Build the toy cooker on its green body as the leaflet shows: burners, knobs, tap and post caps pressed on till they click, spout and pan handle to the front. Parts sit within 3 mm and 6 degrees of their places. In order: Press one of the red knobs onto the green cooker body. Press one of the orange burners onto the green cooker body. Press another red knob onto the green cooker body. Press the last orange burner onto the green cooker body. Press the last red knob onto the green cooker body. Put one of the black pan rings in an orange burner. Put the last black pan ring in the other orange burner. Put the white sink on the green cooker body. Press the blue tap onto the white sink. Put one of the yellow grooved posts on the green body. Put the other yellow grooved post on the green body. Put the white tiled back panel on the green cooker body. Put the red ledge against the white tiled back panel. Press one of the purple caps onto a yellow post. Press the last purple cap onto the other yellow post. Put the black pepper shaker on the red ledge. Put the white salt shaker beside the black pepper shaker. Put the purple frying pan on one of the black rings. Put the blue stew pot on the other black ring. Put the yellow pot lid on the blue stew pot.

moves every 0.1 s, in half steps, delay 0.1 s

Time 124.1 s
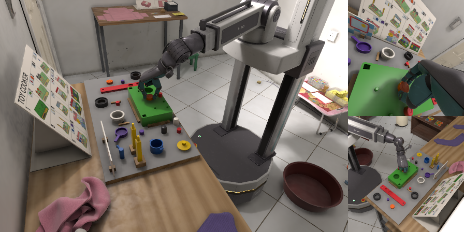C538 R477639461500600500402500518023t515528622i522565623m505567622r492528564l483531556e523585477

hold
hold
hold
R498504502
R498508502
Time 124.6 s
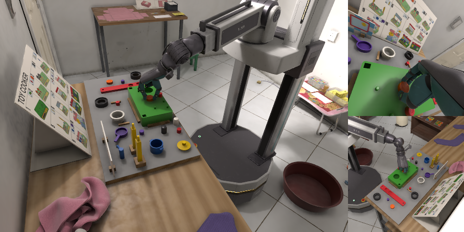C538 R477640461500600500402500518023t515528622i522565623m505567622r492528564l483531556e523586477

R498512500
R498516500
R498516500
hold
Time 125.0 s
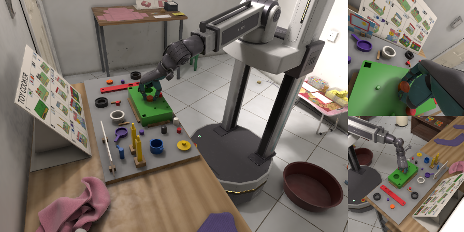C538 R478641461500600500402500518023t515528622i522565623m505567622r492528564l483531556e523587477

R496508500t502533485
R496500502
hold
R498500502
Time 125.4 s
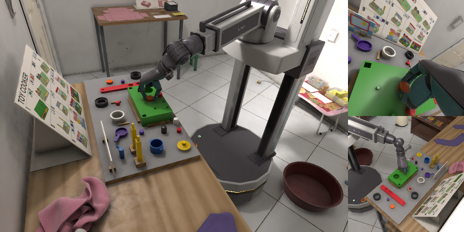C538 R477640461501600500402501518023t514528622i522565623m505567622r492528564l483531556e523587477

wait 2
R498502500500498500500t502526490i499485496m500487495
Rt500509498i500495499m500495499r500500499
Rt500499500i500501500m500501500r500500499
Rr499500500
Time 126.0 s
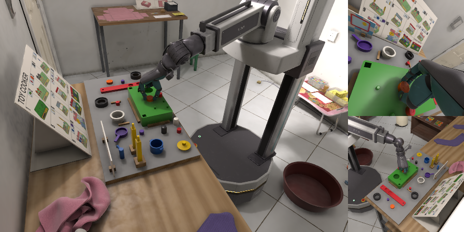C538 R477640461500600500401500517024t514527622i523565623m505567623r492528564l483531556e523587477

Ri499501500m500501500r499500500
Rt500500499i499501500m500501500r500500499
Rt500498500i499503500m500503500r500500499
R496488502t500494500i500507500m500507500r500500503l500500502
R492462502500498500500i501506500m501505500r500499505l500500508
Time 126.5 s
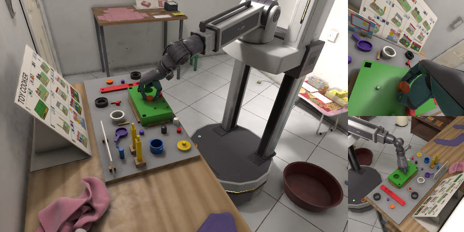C538 R477640461500600500401500517031t514524622i522569623m505571623r492528564l483531556e523586477

R468448506498484500500t501498500i501503500m501502500r499502508l500500510
R432454511498460500500i501500500m501499500r499501506l499501509
R402476517500440500500t501505500i501496500m500496500r499503508l499501508
R388498519500432500500i501497500m500498500r500502504
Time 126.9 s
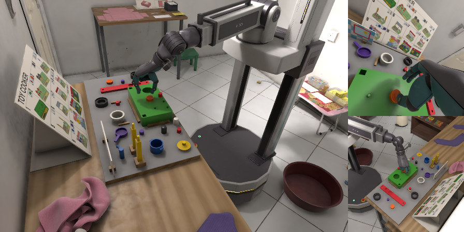C538 R471632462501600500400501503039t515521622i523574623m506574623r492529573l483531565e517580481

R388524519500432502500t501515497i500491499m500493498r500501500l501500501
R394544519498436502500t500501500i500499500m500498500r500501500l500501502
R416556515498450502500t500506499i499496499m500496499r500500499l501500500
R448558509498470502500t499494502i500503500m500502501r500500501l500501502
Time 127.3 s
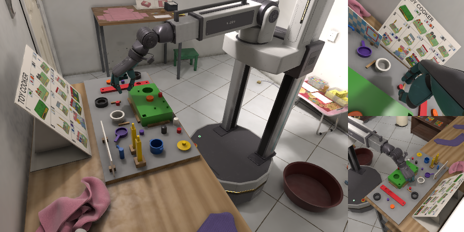C538 R446637466501600500412501452024t516529621i524568623m506569622r491531577l482532570e488585494

R478546504498488502500
R494524502500496500500m500502501
hold
hold
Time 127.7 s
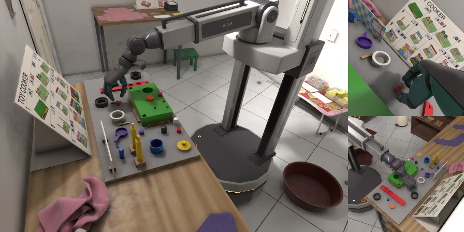C538 R441644466500600500417500444030t515525622i523570623m506570623r491531578l482532570e484590496

R500516500
R500532500t500503500m500498500
R498536500t500507500i500497501m500494500
R498528500
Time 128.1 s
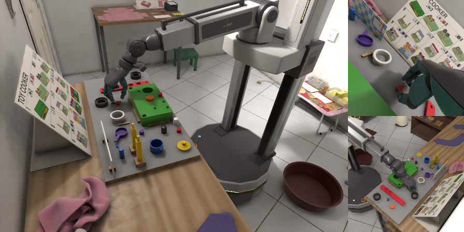C538 R442648466500600500417500444028t515526622i523570623m506569623r491531578l482533570e484595495

R500516500t500506500i500495500m500494500
R500506500t500505500i500493499m500494500
Rt500505500i500492499m500494500
Rt500504500m500494500
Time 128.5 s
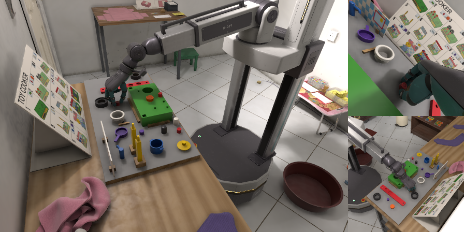C538 R441651466500600500417500444015t515533622i524564623m506562623r491531578l482533570e484596495

Rt500503498i500499500m500498499
Rt501511495i499498499m500496497r500499497l501499498
Rt502517493i499494499m499493496r500499496l501499496
Rt502518493i498491498m499491496r500499496l502499496
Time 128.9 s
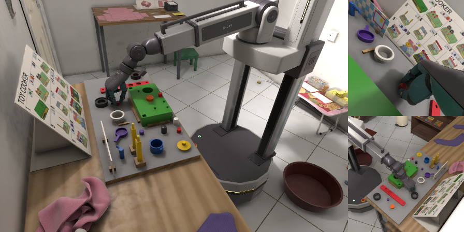C538 R441651466500600500417500444012t515535622i524562623m506560623r491531578l482532570e484596495

Rt502516494r500499496l502500496
Ri498489497r500499496l502500496
R500496500r500499496l501499496
R502476500500498500500r500499496l501499496
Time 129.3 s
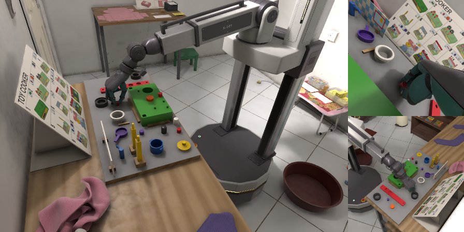C538 R441651466500600500417500444009t515537621i524563623m505558622r492530573l483531564e484596495

R512452498500494500500m500495498r500499496l500499496
R540436494500478500500r500499496
R572432489500462500500r500499496l500500498
R594444485498452500500r500500496l500501498
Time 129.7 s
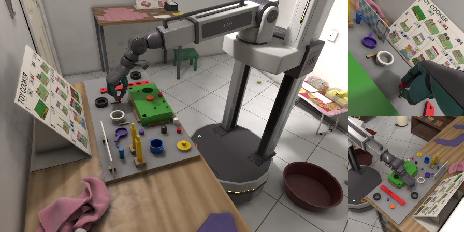C538 R445642466500600500421500438008t515537621i524562623m505557622r492529569l483530559e487589496

R606458483498444498500
R612470481500440498500
R614480479500440498500r500500497
R614490479500440498500
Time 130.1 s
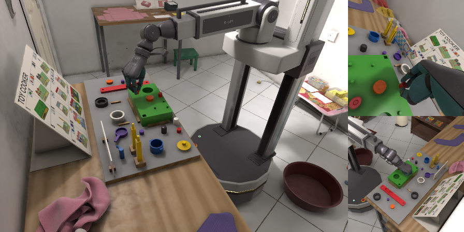C538 R470632462499600500455500411008t515537621i524562623m505557622r492528566l483531557e504580500

R606502483500442498500
R580518487498456498500
R550530491498472496500
R522524496
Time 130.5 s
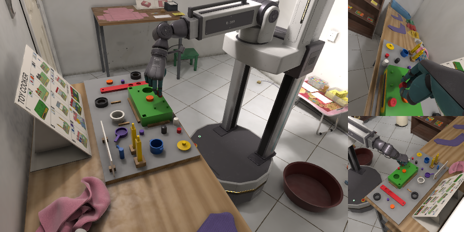C538 R489633460498600500486500401008t515537621i524563623m505557622r492528564l483531556e511581500

R506510498500496498500
R500502500
hold
hold
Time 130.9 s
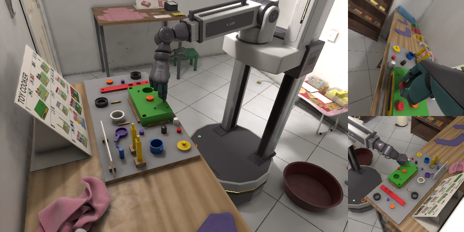C538 R492636459499600500492499400007t515537621i524563623m505556622r492528564l483531556e512583500

Rt502514494i498488497m501497499r500501498
R498502500
R498508498
R498512498
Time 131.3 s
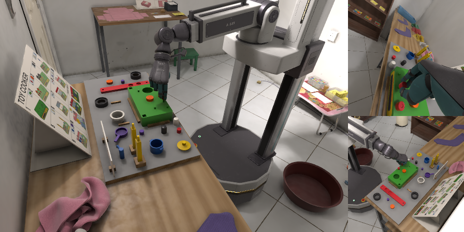C538 R492636459500600500492499400007t515537621i524563623m506557622r492529564l483531556e512583500

R498512500
R498512500
R498512500t501511496i498489497m500498499
R498508500t500509497i498490498m500499499
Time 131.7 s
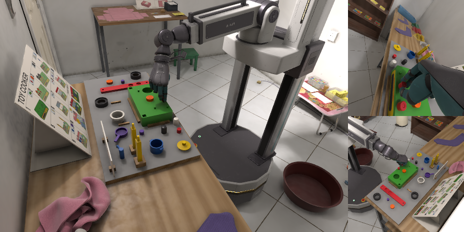C538 R492638459500600500492499400008t515537621i524563623m506557622r492529564l483531556e512585500

hold
hold
R498506500
R498510500t502516493i497488497m500495498r499500499l501500501
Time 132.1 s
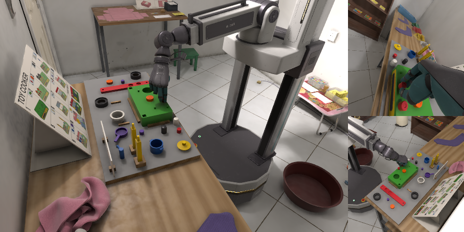C538 R492639459500600499492499400009t515536622i525562623m506558622r492529564l483531556e512586500

R498512500t503523490i497485496m499492497
R498516500t504526487i496483495m499491496
R498516500t505529485i496481494m499489495
Rt506531483i496481493r500500499
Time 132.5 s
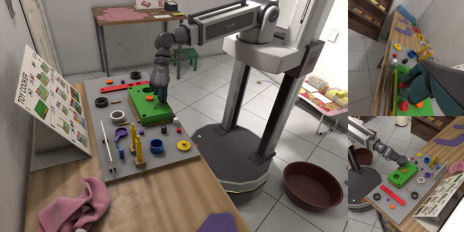C538 R492640459500600499492499400007t514537621i524561623m505556621r492529564l483531556e512587500

R498508500
R498502500i497480493
R498500500
hold
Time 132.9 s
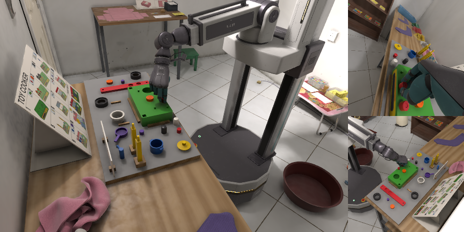C538 R492640459500600499492499400006t514537621i523562623m504556621r492529564l483531557e512587500

hold
Rt504523489i497483495m501492496
Rt501508497i499494499m500497499r500500499l500500501
Rt500499500i500501500m499500500r500500499l500500499
R498502500m499501500r499500500l501500500
Ri500501500r499500500l501500500
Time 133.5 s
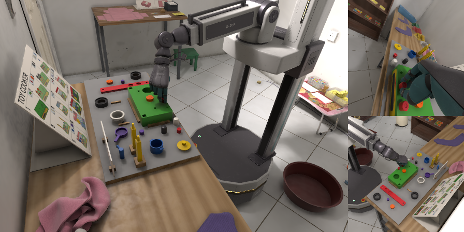C538 R492640459500600499492499400009t514536621i524562623m504556622r492529564l483531556e512587500

Rt500500499i500501500m500501500r500500501l500500501
Rt500498500i500504500m500503500r501500500
R498486500t501493500i500509500m501508500r500500503l500500502
R496460502i499506500m502509501r499501507l500500508
R480440514500506500500i499501500m502506501r499501505l500500506
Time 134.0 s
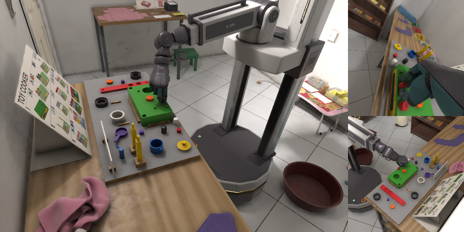C538 R492639459500600500492499400017t514533621i524568623m504561622r492529565l483531557e512586500

R456432534500514498500r500500503l500501508
R429444553500520498500t500496501i500502500m501504500r500501503
R413470567500524500500t500493501i500506500m500507500r500501503l500502504
R405494573502528500500t500491501i500508500m500509500r500501503l500501502
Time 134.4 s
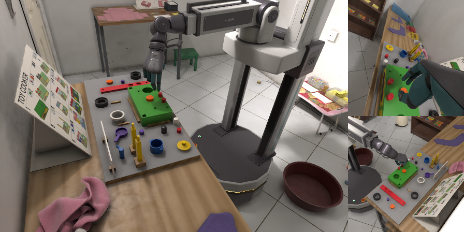C538 R481625467500600499481499402028t515526622i524571623m506569623r492530573l482532566e504575507

R403510575502530500500i500505500r500501503l500501502
R403518575500530500500i500502500r499501503
R403522577500528500500l500500503
R403524575502528502500r500500501l500500503
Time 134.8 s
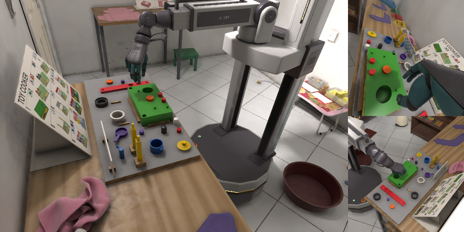C538 R464627480501600499464499407043t514519622i524577623m506576623r492531577l482533568e494576516

R405524575502530502500l500500501
R405524575502530502500l500500501
R405526575502528502500
R407534573502528500500
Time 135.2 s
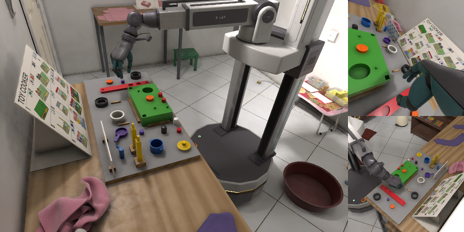C538 R444631496501600499445500416043t515519622i524577623m506576623r491531578l482532570e480580526

R411544569502528500500
R425550555502522502500
R450552537502516502500
R474540520
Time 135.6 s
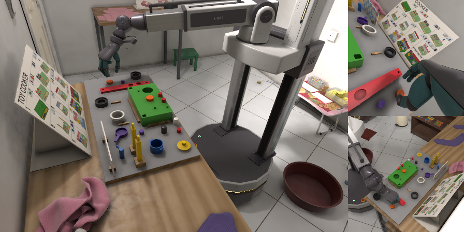C538 R425640510501600500431500428043t515518622i524577623m506576623r492531578l482532570e466587535

R492522508500504502500
hold
R500502498
hold
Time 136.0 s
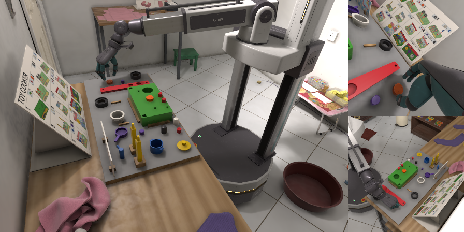C538 R422645512500600499428500431043t515518622i524577623m506576623r492531578l482532570e464591537

hold
hold
R500500498
hold
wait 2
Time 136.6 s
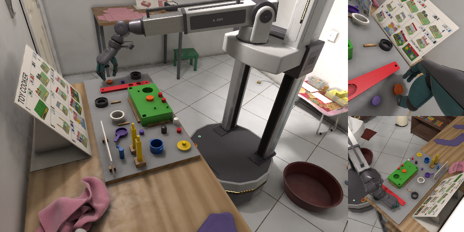C538 R422645512500600500428500431043t515518622i524577623m506576623r492531578l482532570e464591537

R500516500
R500530500t500503500i500496500m500499500
R500534498t500506500i500493500m500495500
R500526498i500493500
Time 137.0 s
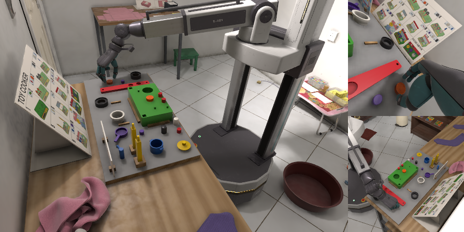C538 R422649512500600500428500431040t515520622i524575623m506576623r492531578l482532570e464594537

R500514500t500505500i500492500m500495500
Rt500505500i500493500m500495500
Rt500505499i500492499m500495500
R498500498t500500499i500497499m500495500
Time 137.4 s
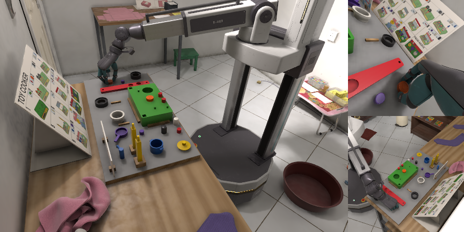C538 R422651512500600500428500431028t514525623i524567623m506569623r492531578l482532570e464597537

Rt501503499i500497500m501500500
Rt502517495i499491498m500495498r500499498l501500499
Rt504530489i498485496m499489495r500499496l502499496
Rt505537483i497479494m499483492r500499496
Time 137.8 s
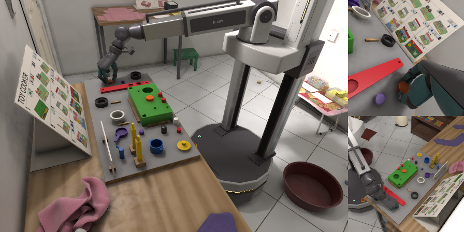C538 R422651512500600500428500431025t514526622i524565623m506567623r492531577l482532569e464597537

Rt505535484r500499496l502499496
Rr500499496l501499496
R500496498t504527489i496484496m500487495r500499496l501499496
R508474490t504525490i496486496m499488495r500499496l501499496
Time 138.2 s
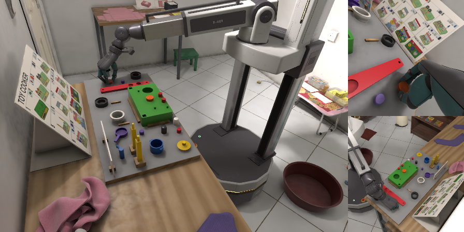C538 R422651512500600500428500431023t514528622i526564623m506567622r492530573l483531564e464597537

R518450478r500499496l501500496
R545440450t505526490r500499496
R569446423m500489496r500499496
R583458405t506528489m500488496r500500496l500501498
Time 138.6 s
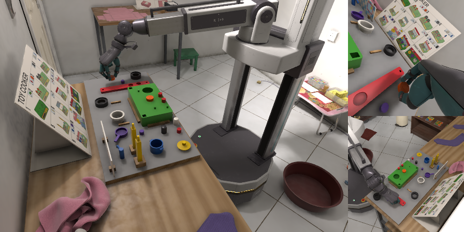C538 R429641505500600500428500431023t514527622i525563623m505567622r492528568l484530559e469590532

R585472401500502498500t506531487i496484495m500486495
R585478401t507534485i496482495m500484494r500500497
R587480401500502500500t506535484i496480494m500484493r500500497
R587482401
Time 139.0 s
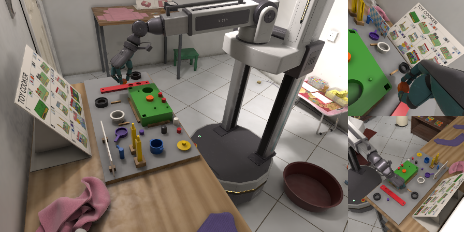C538 R448635485500600500427500432023t515527622i524564623m505566622r492528565l483531557e487583516

R587482401
R585482401
R587484401498502498500
R587494401
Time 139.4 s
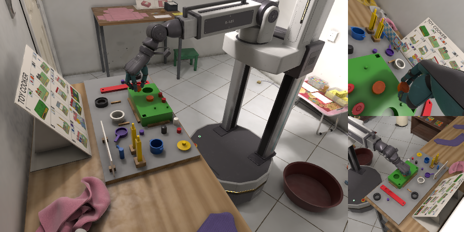C538 R467631464499600501426500432023t515527622i524564623m505566622r492528565l483531557e505580500

R583506407
R563524429
R538534454
R516526478
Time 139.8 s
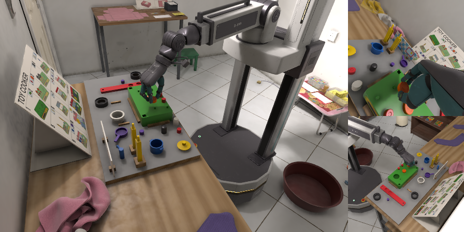C538 R483634447500600500426500433023t515527622i524564623m505566622r492528565l483531557e519581485

Rt504532486i497482495m500486494
R498502500t503526490i497485496m501489496r500501498
hold
hold
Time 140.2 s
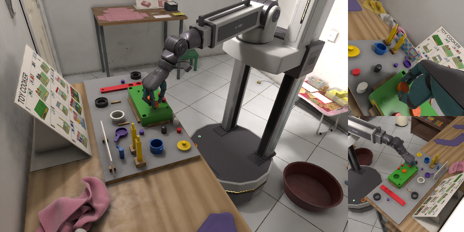C538 R485636445500600500426500433023t514527622i524564623m506567623r492529564l483531557e521583483

Ri498485496
R498500502
hold
hold
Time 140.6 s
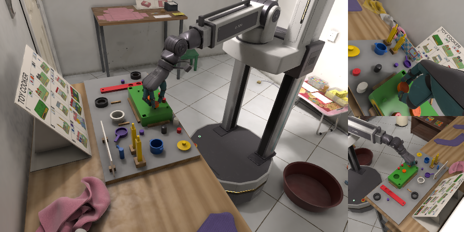C538 R484636445500600500426500433023t514527622i525564623m506567623r493529564l483531557e521583483

hold
R496502500
R496506500500502498500
R498510502
R498512502
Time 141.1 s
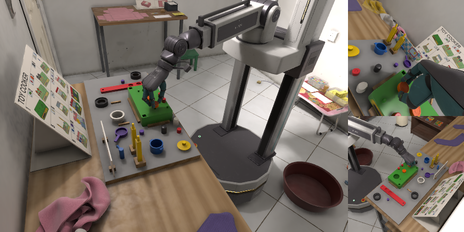C538 R484637445501600500425500433023t514527622i525564623m507567623r493529564l483531557e521584483

R498512500
R498512500t505527490i497485496m499487495
R498500500t505530488i496483495m499486494
hold
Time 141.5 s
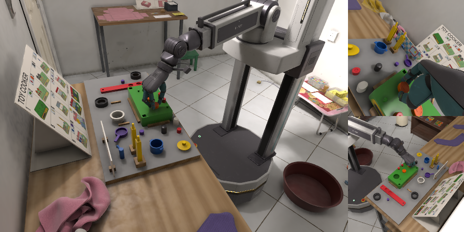C538 R484638446501600500425500434023t514527622i525564623m506567623r493529564l483531557e521585483

hold
Rm500486494
hold
hold
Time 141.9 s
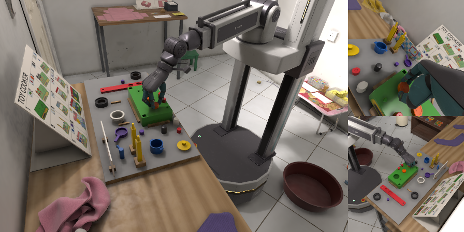C538 R484638446501600500425501434023t514527622i523564623m506566622r493529564l483531557e521585483

Rt504525490i498485496m500489495
R498498500
R498498500498500500500t504525491
R498498500496500498500
R498502500496500496500
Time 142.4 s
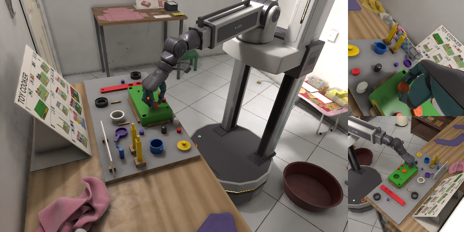C538 R484638445501600499425500434023t515527622i524564623m506567622r493529564l483531557e521584483

R498506500
R498510500
R498512500
hold
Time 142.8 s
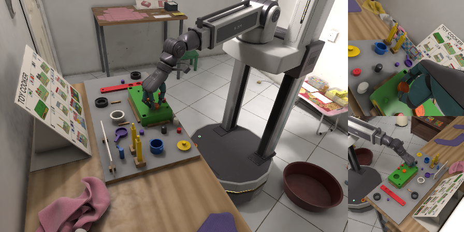C538 R484639445503600498425500434024t515527622i524564623m505567622r493529564l483531557e520585484

hold
hold
R498504500
R498510500
R498514500
